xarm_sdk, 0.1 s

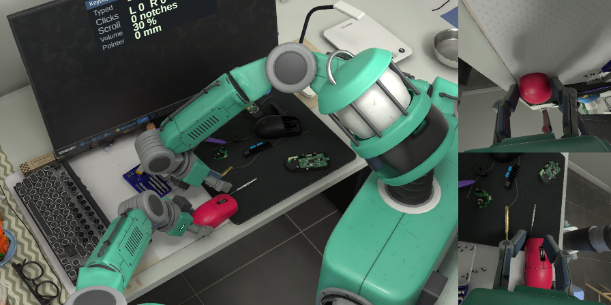R 473 -71 812, -41 -52 -75, -90 37 23, 33. L 470 28 772, -17 -61 -77, 96 -27 0, 54. Base. Camera -86 709 2050, 37 -53 -76, -83 -56 -1
right.set_servo_cartesian([472.6, -70.7, 811.8, 163.2, -38.3, -102.0])
right.set_gripper_position(239)
left.set_servo_cartesian([469.8, 27.8, 772.0, 179.7, 39.5, 74.2])
left.set_gripper_position(399)
base.move(0.0, 0.0, 0.0)

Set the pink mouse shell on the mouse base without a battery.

right.set_servo_cartesian([464.6, -74.8, 818.3, 163.0, -38.3, -102.0])
left.set_servo_cartesian([469.8, 27.7, 771.5, 179.6, 39.4, 74.1])
left.set_gripper_position(359)
base.move(0.1, 0.1, 0.0)
